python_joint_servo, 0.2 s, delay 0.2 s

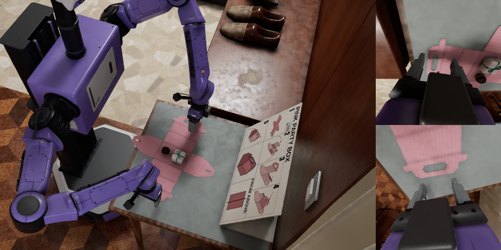R joints 110 74 61 126 -62 -95 -5, 405 -284 781, 0 0 -100, 99 -10 0, 66. L joints 127 17 41 105 -38 -58 67, 466 78 783, -1 -6 -100, -10 -99 6, 66. Torso joints 615. Base. Camera 632 -706 2052, -13 51 -85, 94 32 5
right.servo_j([1.920, 1.293, 1.070, 2.194, -1.091, -1.657, -0.092])
right.gripper.move(0.066)
left.servo_j([2.222, 0.302, 0.714, 1.827, -0.660, -1.014, 1.177])
left.gripper.move(0.066)
torso.move(0.615)
base.move(0.000, 0.000, 0.000)

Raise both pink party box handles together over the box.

right.servo_j([1.884, 1.276, 1.067, 2.185, -1.130, -1.628, -0.100])
left.servo_j([2.201, 0.290, 0.699, 1.826, -0.695, -0.971, 1.177])
